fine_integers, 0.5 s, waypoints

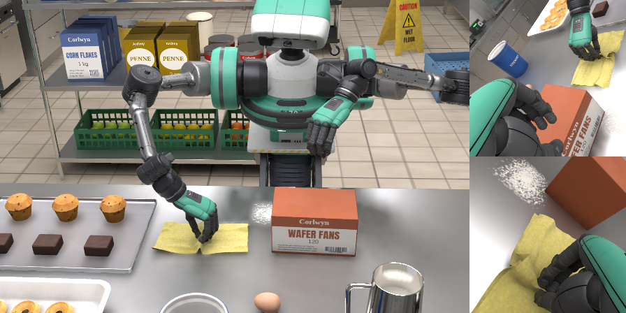R 555 -222 16, 0 -2 -100, -4 100 -2, 1, tips 15 36 125, 21 52 126, 4 52 125, -13 47 121, -28 51 109. L 446 68 201, 10 -10 -99, -73 67 -14, 20, tips 15 -29 124, 21 -64 125, 4 -65 126, -13 -64 122, -27 -67 109. Camera 1702 -12 872, -87 -9 -48, -8 100 -4
55525,-22200,1569,-634,31374,-243,61,1498,3642,12503,2089,5217,12563,384,5188,12542,-1300,4742,12118,-2789,5129,10930,44622,6777,20073,-12387,28201,-2045,2012,1510,-2934,12422,2087,-6432,12520,386,-6460,12561,-1277,-6442,12186,-2724,-6706,10909

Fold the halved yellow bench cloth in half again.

55525,-22401,3480,-635,31436,-285,4,1602,5068,12050,2009,4508,12358,375,4754,12438,-1297,4715,12114,-2766,4932,10924,44768,6675,20003,-12425,28163,-2028,2012,1508,-2943,12421,2085,-6436,12519,388,-6472,12565,-1280,-6446,12183,-2796,-6711,10934
